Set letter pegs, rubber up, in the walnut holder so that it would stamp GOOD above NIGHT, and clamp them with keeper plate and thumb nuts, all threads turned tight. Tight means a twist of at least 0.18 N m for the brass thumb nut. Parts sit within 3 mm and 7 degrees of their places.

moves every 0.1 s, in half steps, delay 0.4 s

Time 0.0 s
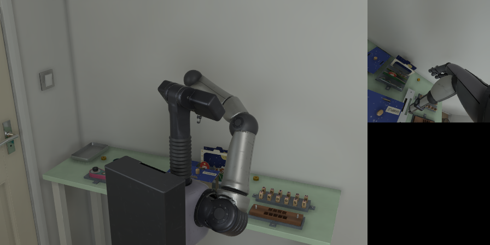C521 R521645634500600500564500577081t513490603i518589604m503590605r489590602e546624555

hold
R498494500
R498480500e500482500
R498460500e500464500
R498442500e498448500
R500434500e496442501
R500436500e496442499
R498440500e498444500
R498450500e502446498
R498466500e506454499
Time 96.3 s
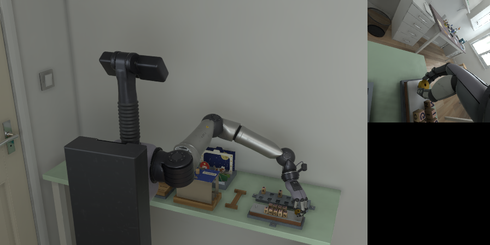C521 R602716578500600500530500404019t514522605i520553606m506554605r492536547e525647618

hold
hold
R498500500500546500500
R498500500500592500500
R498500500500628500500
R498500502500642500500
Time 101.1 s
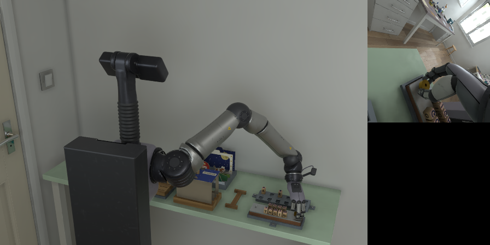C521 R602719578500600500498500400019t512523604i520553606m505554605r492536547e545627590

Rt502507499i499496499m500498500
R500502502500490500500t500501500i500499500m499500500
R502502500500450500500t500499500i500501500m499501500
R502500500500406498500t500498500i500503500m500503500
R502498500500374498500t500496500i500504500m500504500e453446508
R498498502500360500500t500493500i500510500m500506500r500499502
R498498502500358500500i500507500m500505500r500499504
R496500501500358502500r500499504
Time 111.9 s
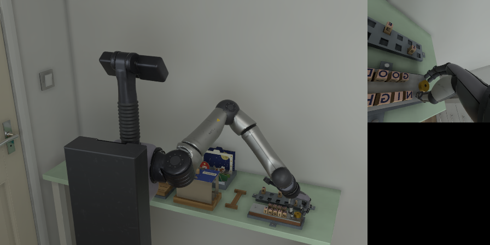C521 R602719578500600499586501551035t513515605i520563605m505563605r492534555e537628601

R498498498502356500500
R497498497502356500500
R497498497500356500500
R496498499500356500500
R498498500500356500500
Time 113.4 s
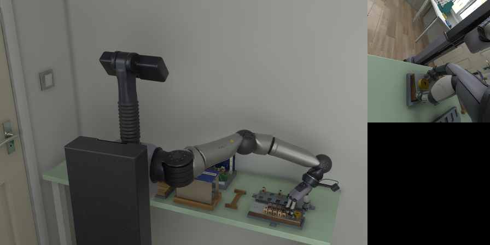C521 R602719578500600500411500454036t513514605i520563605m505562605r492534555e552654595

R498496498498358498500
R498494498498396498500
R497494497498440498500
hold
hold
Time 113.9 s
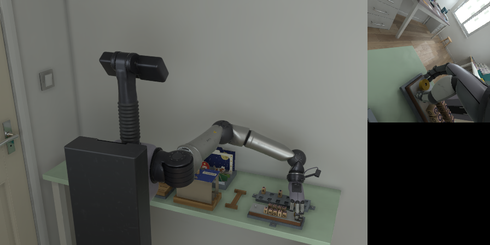C521 R602719578499600501484501401036t513515605i520563605m506563605r492534555e534652613

hold
R498498500
Rt500506500i500495500m500495500
R498498500500502500500
R498498500500504500500t500506500i500495500m500495500
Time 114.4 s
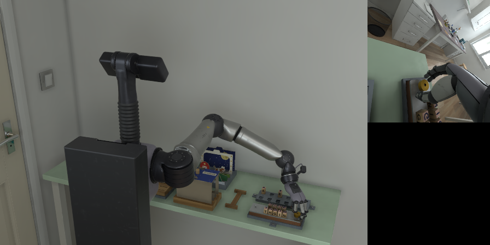C521 R602719578500600500530500405036t513515605i520563605m506563605r492534555e525647617

Rt500506500i500495500m500495500
R498498500500506500500t499505500i500495500m500495500
R498498500500510500500t500500499i500495500m500495500
R498500500500532500500t500504499i500498500m500499500
R498500500500572500500t501509498i499497499m499498499r500500499
R498500500500610500500t501514497i499496498m499496498r500500497
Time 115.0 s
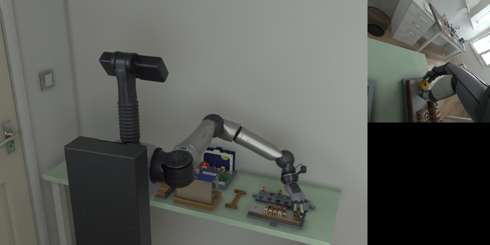C521 R602718578500600500529500404023t513521605i520557605m506557605r492534555e526647618

R498498500500632500500i499495498m499495497
R498498500500640500500t502513497i499494499m500493498
R496498499500644500500t503512497i499494499r500500498
R496498499500644500500r500500498
R496498499500644502500r500500498
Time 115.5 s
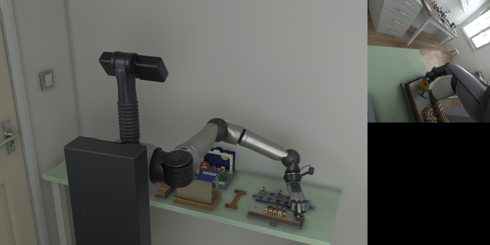C521 R602719578500600500496500400020t512523605i520555605m505556605r492534554e531652615

R498498500502644502500e570490399
R498496500502644500500r500500498e558468407
R498496502502646500500
R498498502502646500500e521450445
R497498503502646500500r500501498
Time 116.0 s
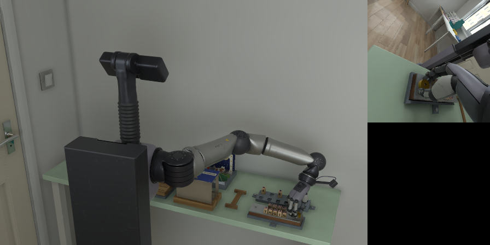C521 R602719578501600500414501450019t512523605i520555606m505555605r492534551e549657599

R497498503502644500500
R498498502502644502500
R498498502500644502500
R500498502500644502500
R500498502500644500500
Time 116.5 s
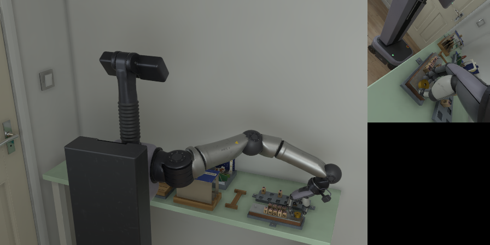C521 R602719578501600500412501548019t512523605i520555606m505555606r492534548e557649585

R498498500500644500500e455440537
R498498500500644500500
R498498500500644500500
R500498500498644500500
R500498500498644500500
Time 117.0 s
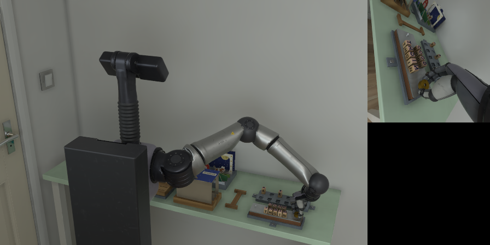C521 R602719578500600500495500600019t512523605i520554605m505555605r492535547e552638588

R498498500498644500500
R498498500498644500500t504513496r500501500
R496500499498644500500
R498498500498644500500
R500498500498644498500
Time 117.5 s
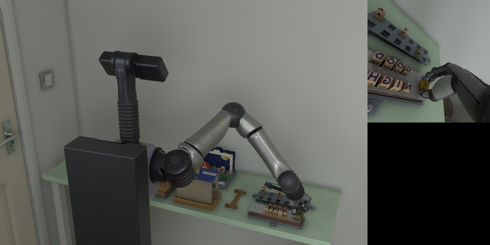C521 R602719578500600500576500565019t512523605i520554605m505555605r492535547e540628598

R500496500498642500500
R498496502500642500500t501513497m500496498e546504453
R496498501500644502500
R496498501500644502500
R496498501500624502500
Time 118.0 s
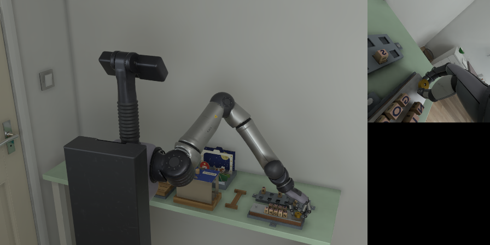C521 R602719578500600500591500459019t514523605i520554605m505554605r492536547e533619598

R495498503500580502500
hold
hold
hold
hold
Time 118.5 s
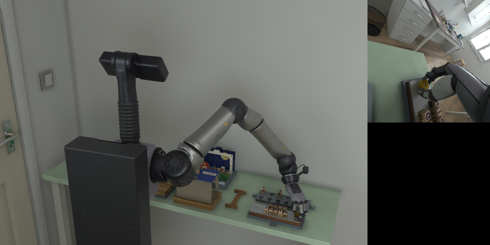C521 R602719578500600500514500401019t513523605i520554605m505555605r492536547e542624592

Rt502510497
R500498500500490500500t501504499i499498499m500498499e499494494
R500498500500450500500t500499500i500501500m500501500e484474496
R500498500500408500500t500498500i500502500m500502500
R500496500500374500500t500497500i500503500m500503500
R498496500500360498500t500496500i500504500m500504500
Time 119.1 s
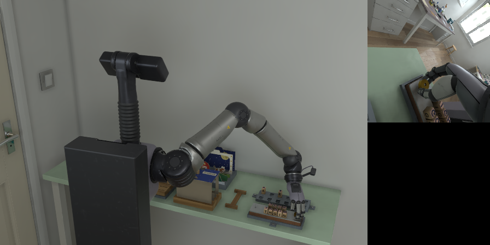C521 R602719578500600500498500400019t513523605i520555606m505555605r492536547e544627592

R498498502500356500500t500494500i500507500m500506500r500499503
R496500501500354500500t500496500i500505500r500499504
R495500503502356502500r500499504
R493500503502356502500r500499505e484568570
R493496505502356502500r500499504
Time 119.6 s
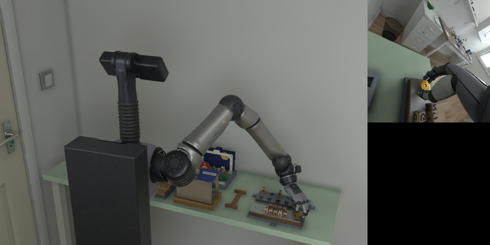C521 R603719578500600499555499417027t513519605i520558605m505558605r492536547e538619593

R495496503502354498500r500499503
R498496502502354498500
R500496500502354498500r500500501
R500498500502354498500
R498498500502354498500
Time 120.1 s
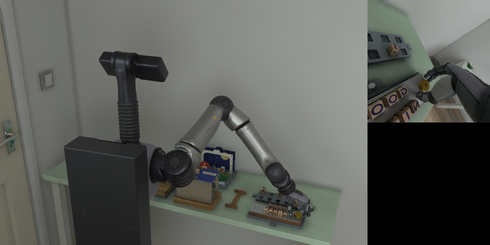C521 R602719578499600499600501493035t513515605i520563606m505563605r492534553e532626604

R498498500502354498500
R498498500502356500500
R498498498502356500500
R498498498502356500500
R497498497500356500500
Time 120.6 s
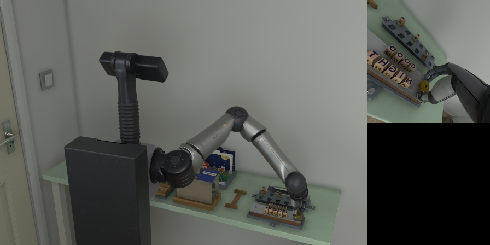C521 R602719579500600499548501588035t513515605i520563606m505563605r492534555e546633594

R496498499500356500500
R496498499500356500500e514550491
R498498500500356500500
R498498500500356500500
R498498500500356500500
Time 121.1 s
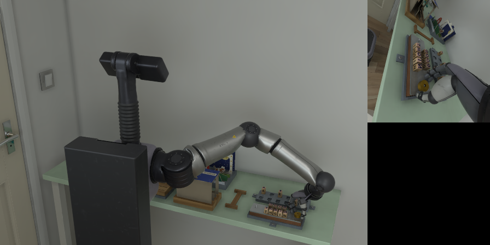C521 R602719579500600500458500591035t513515605i520563606m505563605r492534555e555644586

R498498502500356500500
R497498497500356500500
R497502493500356500500
R498502489498354500500t499500500m501506501e418492598
R498498498498354500500m501502501e401496600
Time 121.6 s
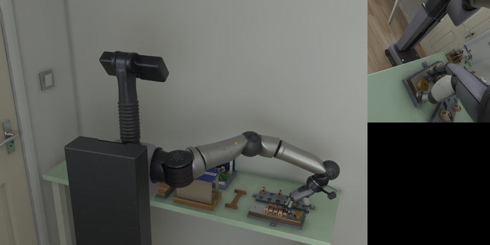C521 R602719578501600500400501501035t513515605i520563605m505563605r492534555e555653589

R498496500498354500500
R498496500498354500500m500499500e396482577
R498496498500362498500e407474559
R497494495498400498500
R497494497498444498500
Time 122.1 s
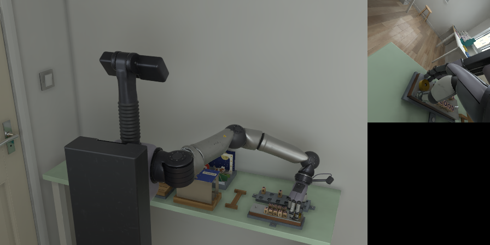C521 R602719578500600501447501415036t513515605i520563605m505564605r492534555e542652607

R498496498
hold
hold
hold
R498498500500502498500t500505500i500494500m500495500
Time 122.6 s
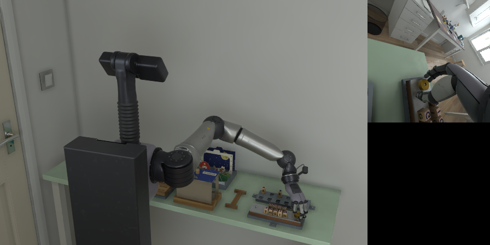C521 R602719578499600500527500404035t513515605i520563605m505563605r492534555e526649618

hold
R498498500500504500500t500505500i500494500m500495500
R498498500500506500500t500505500i500494500m500495500
R498498498500510500500t500505500i500494500m500495500
R498498500500518500500t500505500i499499500m500495500
R498498500500554500500t500502499i499497499m500499499
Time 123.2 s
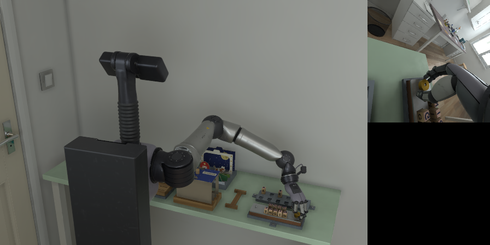C521 R602719578500600500529500404030t513517605i520560606m505561605r492534555e525648618

R498498500500594500500t501507498i499495498m500497498r500500499
R498498500500626500500t501510497i499493498m500495498r500500497
R498498500500640500500t502509498i499495499m500496499
R496498499500644500500t502510498i499495499
R496496499500644500500t502511497i499494498m500495498r500500498
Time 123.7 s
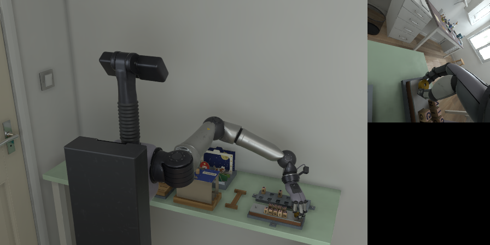C521 R602719578500600500522500403021t513522605i520556606m505555606r492534555e527650617

R496496499500644502500r500500498
R498496500500644502500t502511497r500500498e578488395
R498496500502644502500r500500498e562470399
R498496502502644500500r500500498
R498496502502646500500
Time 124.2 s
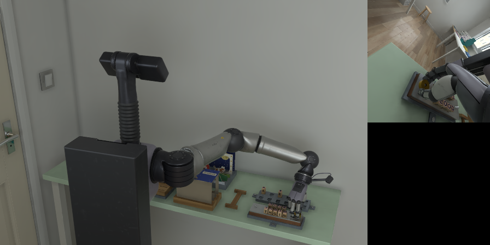C521 R602719578501600500431501428020t512523604i520555605m505555605r492534552e545657605

R498496502502646500500t503511497r500501498e513454462
R498496502502646500500t503508498i499496499m500497499
R498496502502644500500i499495499m500496499
R498496502500644502500t502509498r500501499
R498496502500644502500t501511497i499494498m500495498
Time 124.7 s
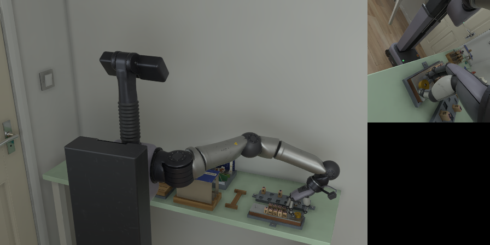C521 R602719578501600500401501510019t512523604i520554605m505555605r492534549e556653587

R498498500500644500500
R500496500500644500500
R500496500500644500500i499494499e452444540
R500496498500644500500t502512497
R498498500500644500500
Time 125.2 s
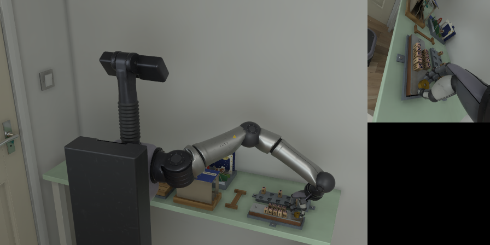C521 R602719579500600500467500594020t513522604i520555605m505555605r492536547e554641587

R498498500500642500500
R496498499500642500500
R496498499500642500500
R496498499500644500500
R498498500498644500500
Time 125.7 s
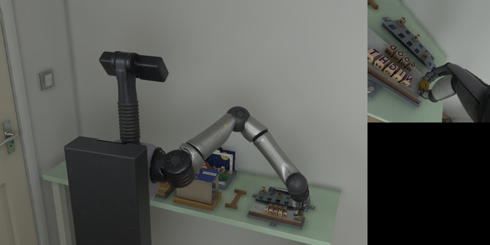C521 R603719578500600500564500577019t513522604i520554606m506554605r492536547e544631595

R500496500498644500500
R500496500498644500500
R500496502498644500500
R498496502500644502500e549522464
R497496503500642502500
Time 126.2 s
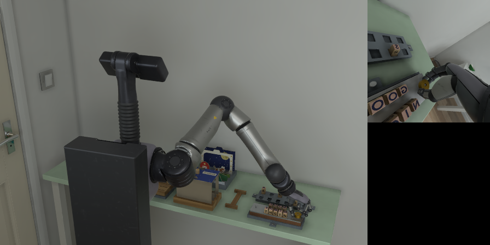C521 R602719578499600501600501496019t513523604i520554606m506554605r492536547e532623602

R497498503502636502500e555554482
R497498503500598502500
hold
Rt502510498i499496499m499497499
Rm499496499
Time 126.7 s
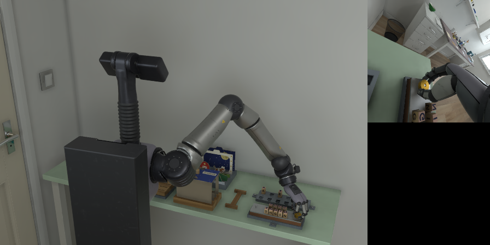C521 R602719578500600500540500408019t513522604i520554606m506554605r492536547e540621592

Rt503511497i499495498
Rt503511497i499494498m500495498
Rt502506499i499497499m500497499
R498496500500498498500t500499500i500500501m501500500
R498496500500472498500t500498500i500502500m500502500
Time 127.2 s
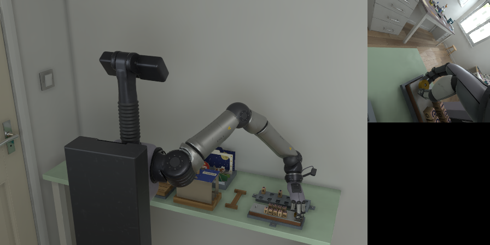C521 R602719578499600500498500400020t512523604i520555606m505555605r492536547e545627591

R500498500500430498500t500497500i500503500m500503500
R500498500500390500500t500497500i500504500m499504500e460452505
R498498500500368500500t500494500i500508500m500507500r500499502
R498496500500360500500t500496500m500505500r500499504
R498498502500358500500i499504500r500498506
R495498503500358500500r500499505
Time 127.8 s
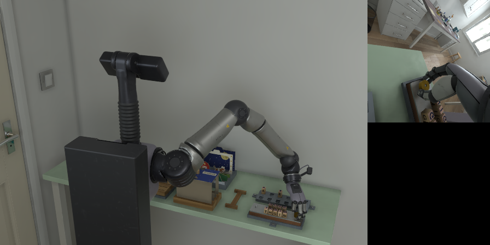C521 R602719578500600500512500401024t512520605i521556606m505557605r492536547e543625592

R493500505502360502500r500499504
R491498504502362502500i500499500e491576568
R495498505502360500500r500500502
R498496502502358498500
R500496500502358498500i500499499
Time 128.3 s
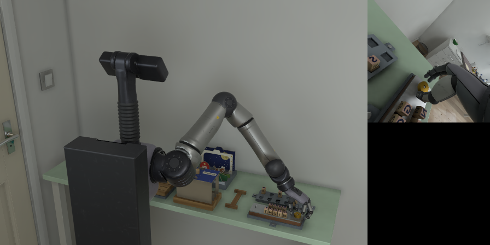C521 R603719578500600499593499462035t512516605i520564606m505563605r492534553e534619597

R498496500502378498500
R498498500502420498500
hold
R498498500
hold
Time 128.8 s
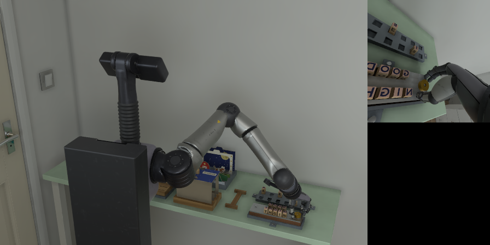C521 R602719578499600499582501557035t512515605i520563605m505563605r492534555e538630602

hold
hold
hold
hold
R500498502
hold
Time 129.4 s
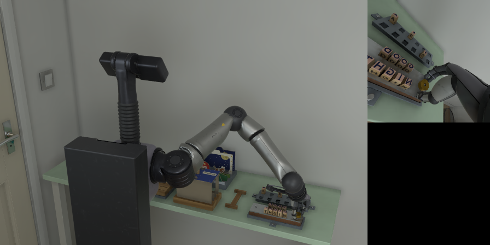C521 R602719578500600500565500576035t512515605i520563605m505563605r492534556e543632597

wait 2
Rt501504500i500498500m500496500
R498498500500502500500t501505500i500496500m500495500
R498498500500504500500t500505500m500495500
R498498500500506500500t500505500i500496500m500495500
R498498500500508500500t500504500i500496500m500495500
R498498500500516500500t500499500i500496500m501495500
R500500500500548500500t500499500i500496501m501494500
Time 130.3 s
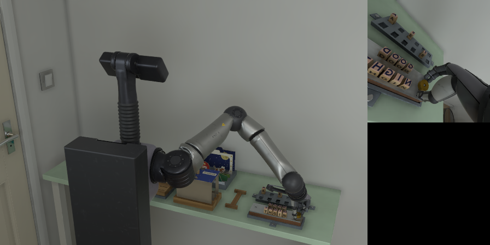C521 R602719578500600500566500575030t513518605i520561605m505560606r492534556e543632597

R498500500500582500500t500501499i500500501m500499499
R496498499500608500500t501510498i500499499m500498498r500500499
R494498499498618500500t502516496i499496498m499496498r500500497
R496498499498622500500t503520494i499492497m499492497
R496498499498618500500m499491497
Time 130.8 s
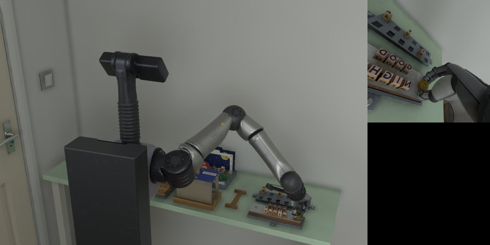C521 R602719578500600500573500568022t512520605i520555605m506554606r492534556e542632599

R498496502498586498500t506517495i499491498r500500498
Rr500500498
R500496500500518498500t509517495r500500498
Ri498492497r500500498
hold
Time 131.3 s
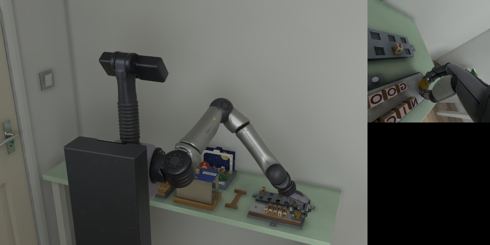C521 R602719578499600500600501495017t509524604i520555605m505553605r492534553e531626605

Rt509518495r500500498
R498496502500510500500
R498496502500530500500
R498498502500536500500t510518494r500501499
R498498500500528500500
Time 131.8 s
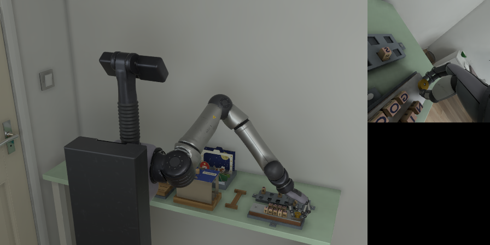C521 R602719578500600500597500475017t509524604i521554605m504552605r492534550e531623603

hold
hold
Rt511518494i498491497m500492496r500501499
hold
R498498502500506500500
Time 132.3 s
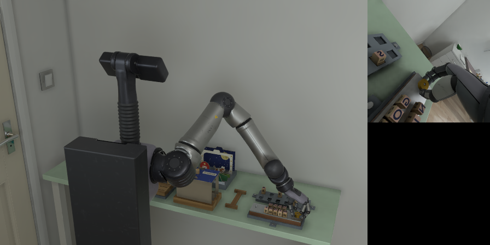C521 R602719578500600500592500461017t509524604i521555605m504552605r492534548e532619598

R500498502500530500500
R498496502500552500500t512518494i497490497r500501500e524484458
R498496502500548500500
R497498503500530500500
Rm500498499
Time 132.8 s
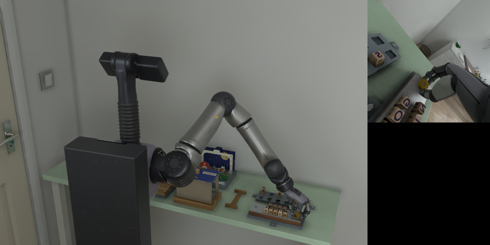C521 R602719578500600500591500459017t510524604i521555605m505552605r492536547e533619598

hold
hold
hold
R502500502500520500500
R500500502500536500500e518504484
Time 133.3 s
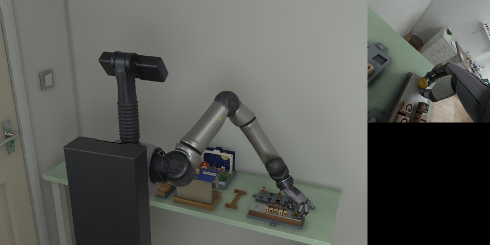C521 R602719578500600500578500438015t512525604i519556605m504549603r492536547e535617593

R499500504500536500500
Rt507518494
R500500502
hold
hold
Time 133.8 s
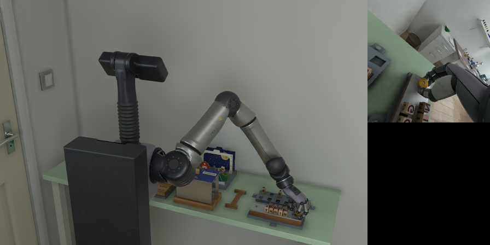C521 R602719578500600500573500432016t514524604i519556605m504550604r492536547e536617592

Rt504509498i500494499m500499500
R502500502500498500500t501500500i500500501m500501500
R502500502500496500500t500499500i500502500m500502500
R502500502500492500500t501498500i499503500m500503500
R502498502500482500500t501497500i500504499m500504500
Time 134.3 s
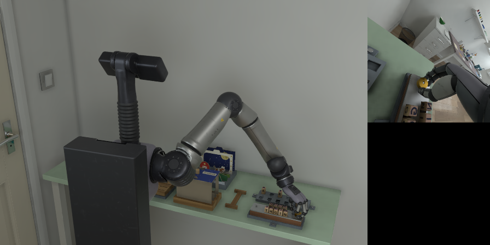C521 R601719578500600500566500425015t513525604i519556605m504549603r492536547e538617591

R500496502500468500500t501492500i500507500m500510501r500499502
R502494500500436498500t501491500i501505500m501512501r500498505
R500494498500404500500t500494500m501511501r500498506
R496492499500380500500m501505500r500499505e458556593
R493490503500368502500m500501500r500499504e477570581
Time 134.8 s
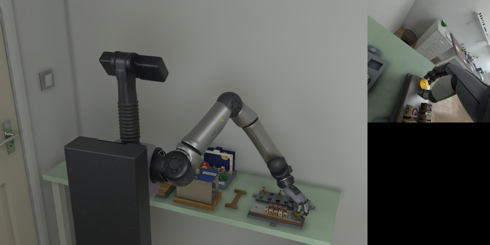C521 R602719578500600500571500429024t513521604i519560605m504554604r492536547e537617591

R497488505500362500500m500499500e511564540
R499486504502360498500e545544494
R500488502502360498500
R500488500502360498500
R498488502502360500500
